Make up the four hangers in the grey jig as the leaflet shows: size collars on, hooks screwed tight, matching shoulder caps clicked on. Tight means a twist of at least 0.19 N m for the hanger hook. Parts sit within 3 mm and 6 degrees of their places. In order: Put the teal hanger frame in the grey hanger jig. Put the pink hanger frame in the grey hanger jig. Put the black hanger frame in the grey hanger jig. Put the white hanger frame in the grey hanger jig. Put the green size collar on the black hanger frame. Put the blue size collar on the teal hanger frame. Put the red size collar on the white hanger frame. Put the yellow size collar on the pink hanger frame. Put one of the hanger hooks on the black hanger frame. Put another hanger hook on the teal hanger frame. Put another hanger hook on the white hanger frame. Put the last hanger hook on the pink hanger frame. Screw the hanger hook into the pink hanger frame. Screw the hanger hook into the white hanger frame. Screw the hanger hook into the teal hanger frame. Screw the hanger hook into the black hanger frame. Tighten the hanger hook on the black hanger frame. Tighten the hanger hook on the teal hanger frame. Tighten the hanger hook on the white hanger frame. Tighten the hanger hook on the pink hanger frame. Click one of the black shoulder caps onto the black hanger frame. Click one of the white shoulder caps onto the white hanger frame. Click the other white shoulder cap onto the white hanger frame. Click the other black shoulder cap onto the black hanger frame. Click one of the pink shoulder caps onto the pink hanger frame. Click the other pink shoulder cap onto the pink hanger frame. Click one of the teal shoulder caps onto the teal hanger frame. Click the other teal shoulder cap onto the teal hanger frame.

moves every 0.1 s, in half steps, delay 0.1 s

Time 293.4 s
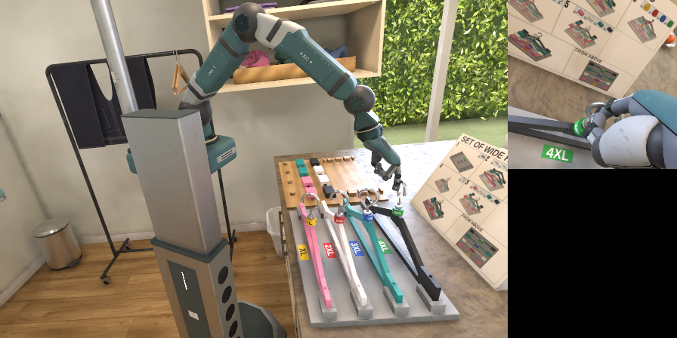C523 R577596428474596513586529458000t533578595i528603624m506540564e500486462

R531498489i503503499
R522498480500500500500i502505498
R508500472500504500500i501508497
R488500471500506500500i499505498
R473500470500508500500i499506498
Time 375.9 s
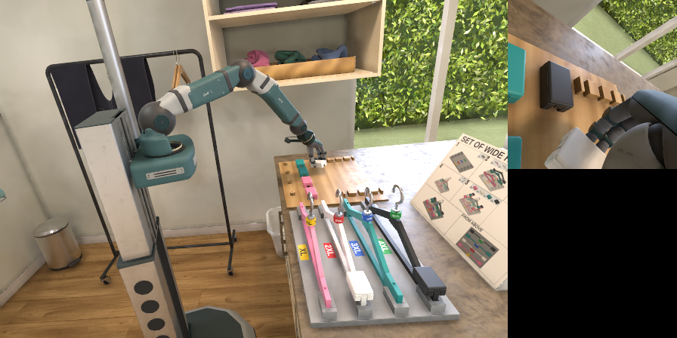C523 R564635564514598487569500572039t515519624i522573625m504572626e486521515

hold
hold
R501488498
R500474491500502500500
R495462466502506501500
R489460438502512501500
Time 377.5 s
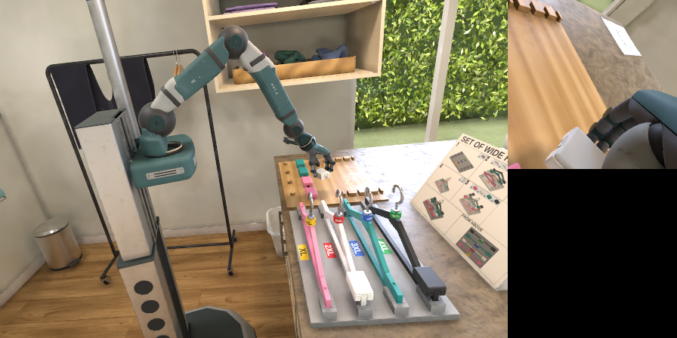C523 R556623506504599490593500536038t516519624i521572625m504572626e484495487

R482490362504534502500
R484494367504532502500
R486514389504528502500
R490532416502520501500
R495538450499512502500
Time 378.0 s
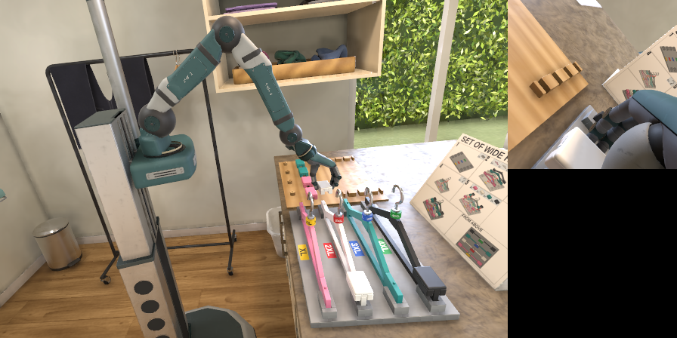C523 R551622474501600493600500508038t516519624i521572625m504571625e482491471

R499532477t499505500i500496500m500498500
R499518493t499505499
R499508497t499506499
hold
hold
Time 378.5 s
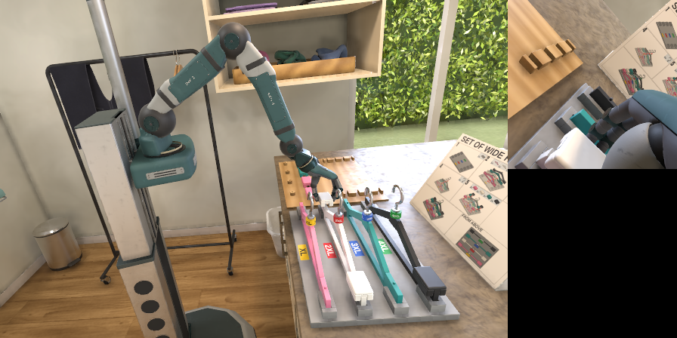C523 R551628468499600494600501503038t515519624i521572626m504572626e486495468

R500500500500500500500
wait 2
R499504502
R497508501
R497510501
R497512501
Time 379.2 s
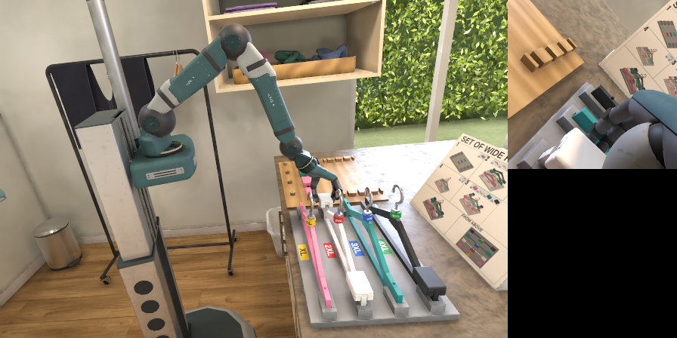C523 R550630468499600494600501503038t514519624i521572626m504572626e486496468

R500514500
R500514500
R500512500
R500512500
Rt501506499
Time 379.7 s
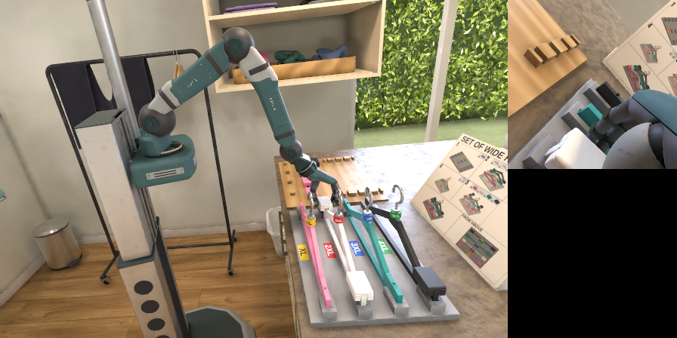C523 R550633468499600494600501503038t514519624i521572626m504572626e488498468

hold
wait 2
Rt502510499i500494499m500496499
Rt502516497i500490497m500494498
R500504500t502518496i500489497
R500508500t502519496i500488497m500493498
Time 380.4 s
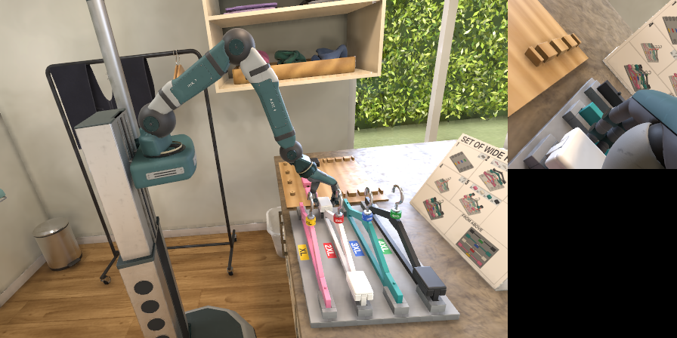C523 R550634468499600494600501503037t515519624i521571625m504571626e488499468

R500512500i500489498
R500514500t502521495i500487497
R500516500t503523495i499486497m501492498
R500516500t503525494i499484496
R499516502i499485496
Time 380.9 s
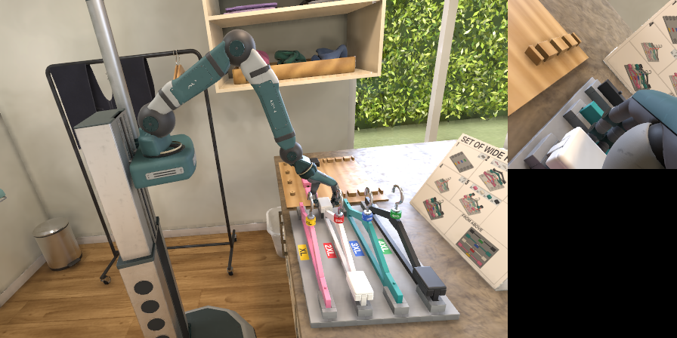C523 R550634468500600494600500503036t515520624i521571625m504571625e489500468

R499514502
R499508502
R499500502t502525494m500491497
R499494502
R499490502
R500490500
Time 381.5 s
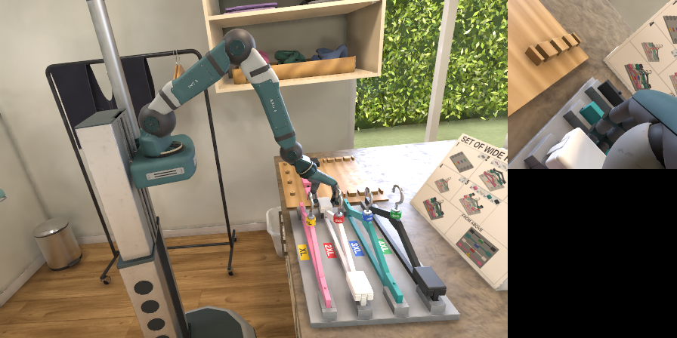C523 R550634468499600494600501503036t514519624i521571625m504571625e489499468

R500492500
hold
hold
hold
R501504503t501513498i500492499m500495499
R501508503t501500500i500499500m500499500
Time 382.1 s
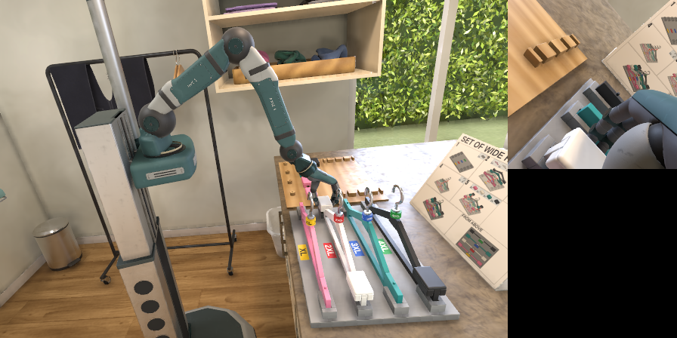C523 R550633468499600494600501503036t514519624i521571625m504571625e488498468

Rt500498500i500502500m500502500
R500500500t500496500i500504500m500504500
R500486500t500492500i500510500m500512500
R500470500t501492500i500510500
R500450504t501496500i500507500m501507499
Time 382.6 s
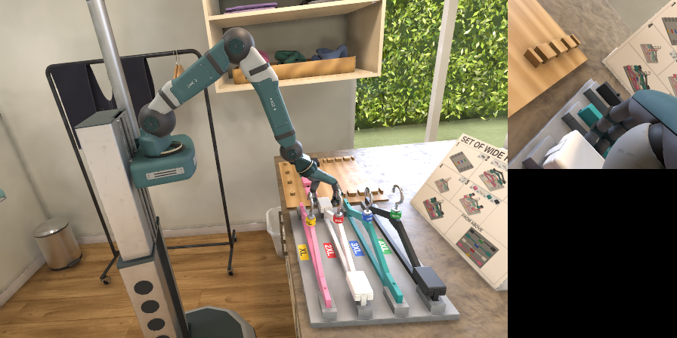C523 R550632468500600494600501503050t514513625i521578625m503578626e488499468

R501438516503500499500
R507454556508500497500t500501500
R513480600513498496500t500501500
R516498628518496496500
R516502637519498494500
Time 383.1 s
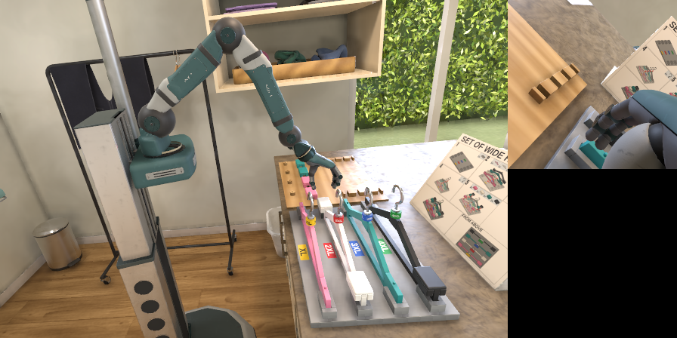C523 R552622482502600500600498504057t515511624i521582625m504583625e483491473

R516504637521498495500
R517504640522498496500
R516504642522498498500
R516504642522500498500
R515504639523500499500
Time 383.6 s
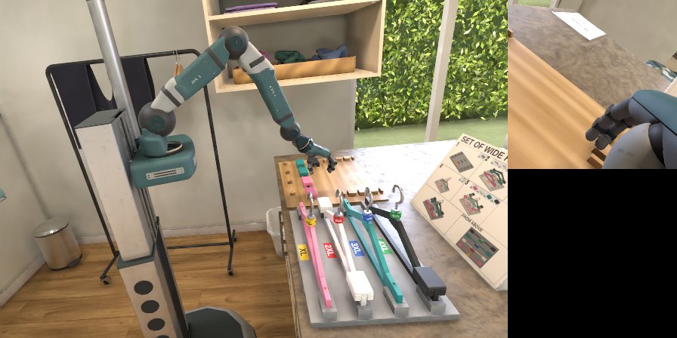C523 R557623517504598518600495506056t515511624i521582625m504583625e484496489

R515504639523502499500
R515504639524502501500
R517504640524502501500
R517504640524502501500
R516504637523502503500
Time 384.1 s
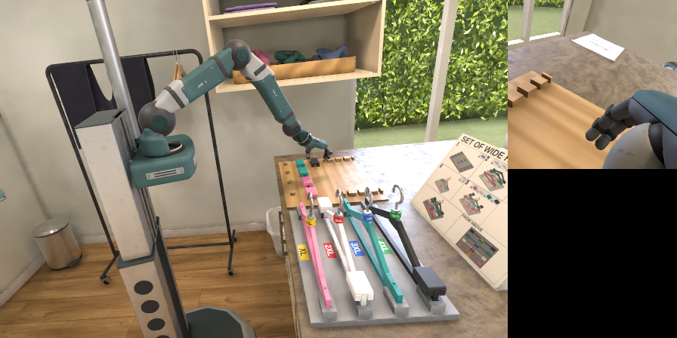C523 R561624553504593538600495503056t515511624i521582625m504583625e485505504

R517506635522504505500
R516508633524504506500
R515520614521504504500
R512532590517504502500
R509538552511502501500
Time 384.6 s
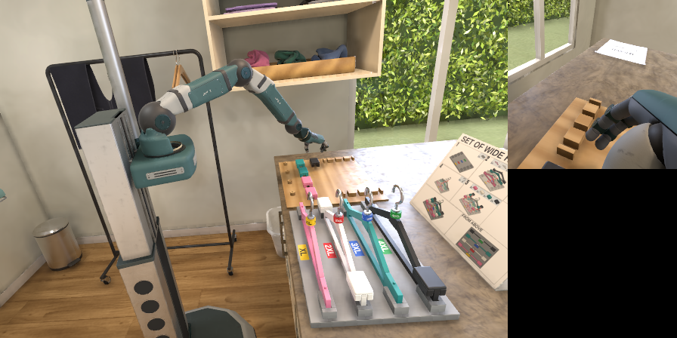C523 R564627586501584554600499500056t515511624i521582625m504583625e484520518

R504534522
R503518504
R501506498
hold
hold
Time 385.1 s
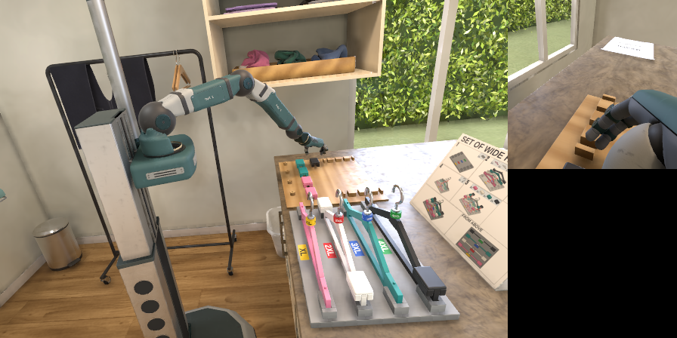C523 R565632591501582557600500499056t515511624i521582625m504583625e485530521

hold
hold
R501508498
R499518497499500502500
R499530497
R501538498
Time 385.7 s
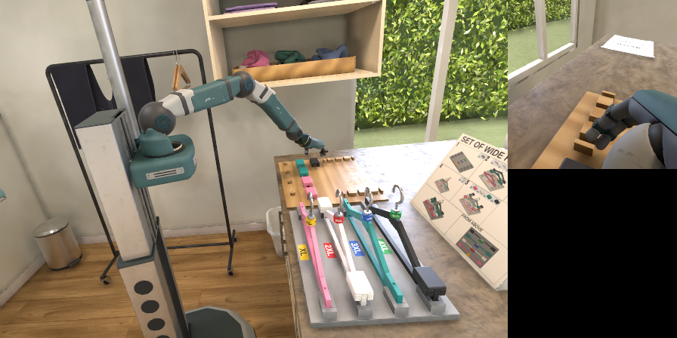C523 R565635591500583556600500499056t515511624i521582625m504583625e485531521

R501540498
R501538498
R501530498500500500500
R499522497
R500510500
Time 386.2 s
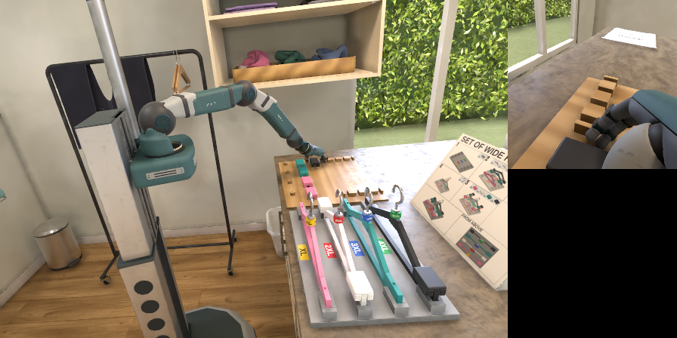C523 R565644591500583556600501499056t515511624i521582625m504583625e486539522

hold
hold
Rt500505500i500495500m500496501
hold
Rt500505500i500495500m500495500
R498502499t500504500i500495500m499495500
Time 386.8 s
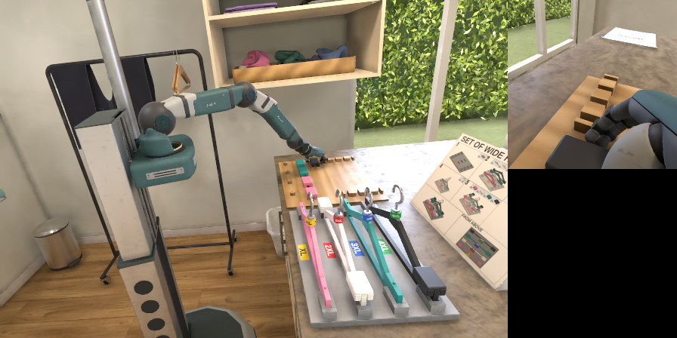C523 R565644591500583556600500499051t515514624i521579625m505581626e486540522

Rt500504500i500495500m499494500
Rt500504500i500495500
Rt500504500i500495500m500494500
Rt500499500i501500500m500494499
Rm500494500
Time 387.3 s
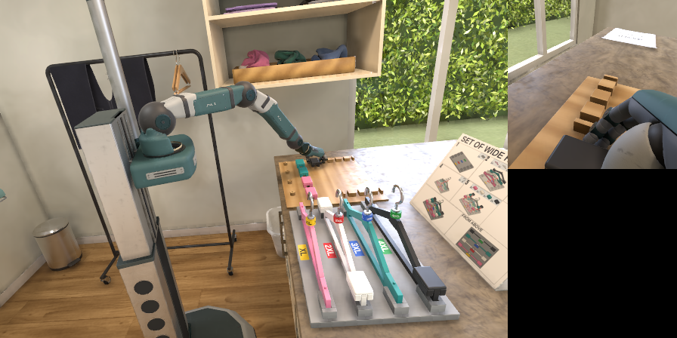C523 R565644591501583556600500499041t515518625i521573625m504577626e486540522

Ri500501500m500494500
Rm500495500
Rm500494499
Rt500503500i500498500m500498499
Rt500508499i500496499m500497499
R499502502497498501500t501509499i500495499
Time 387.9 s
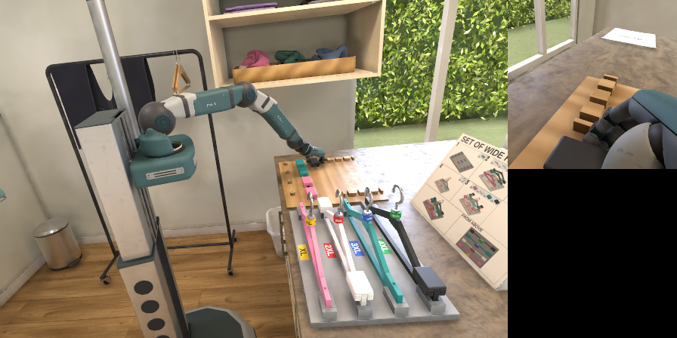C523 R565644590501583556600500499041t515517625i521574626m505572626e486540522

R500502504488492501500m500496499
R500500504479484501500t500507499
R501500507470472498500
R500500509463462494500t499506499
R500500509459456492500t499505499i500497500
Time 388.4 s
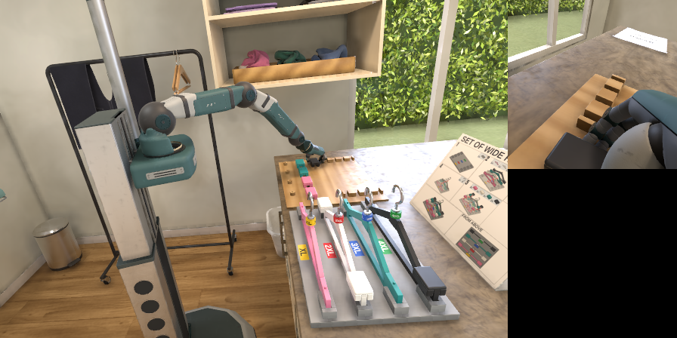C523 R565645591496590544599500510038t516519624i521572625m505572625e486541522

R500498509460454490500
R498500508464452486500t498506499
R496500507468452483500t498505499m500498499
R495500506469450482500
R495500506470450480500
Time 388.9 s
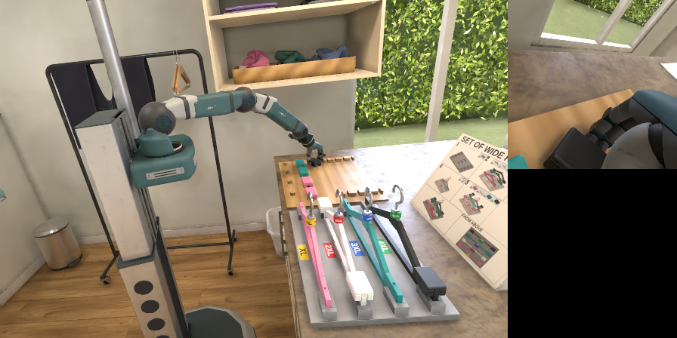C523 R565645591495599510587499549038t515519624i521572625m505572626e485546524

R495500504474450477500
R496496503476454476500
R496476503484468483500
R497456501491484491500
R500450500497494496500
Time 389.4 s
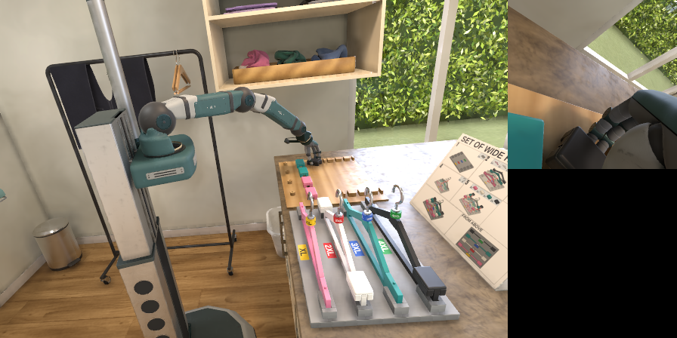C523 R564643591514598489561500579039t515519624i521572625m505572625e484544525

R500462500
R500478500
hold
R500498500
R500498500
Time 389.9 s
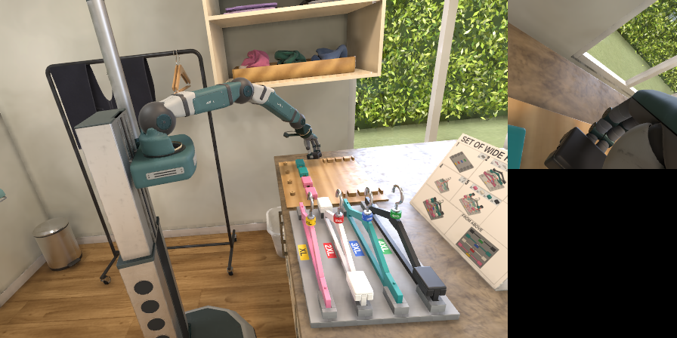C523 R564635592516598488559500581039t514518624i521572625m505572625e483537525

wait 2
R501488498
R502474492500502500500
R507462465502506501500
R512462434501512503500t501505500m500498500
R521470403503518504500
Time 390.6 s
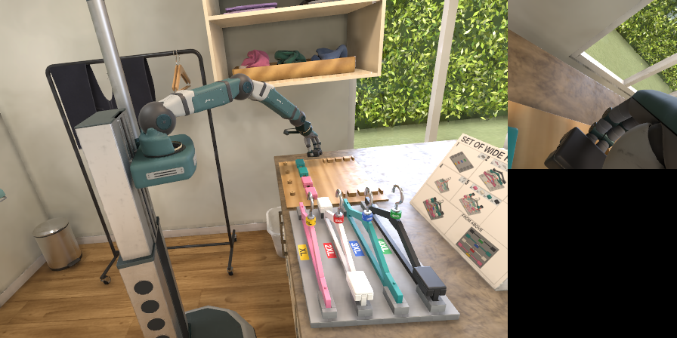C523 R565631589516598488560500580039t514518624i521572625m505572625e483532524

R526484381503522504500
R528490368503526504500
R527492365503526504500
R528490364503528504500t501506499
R530492365503528504500t501507499i500496499m500497500
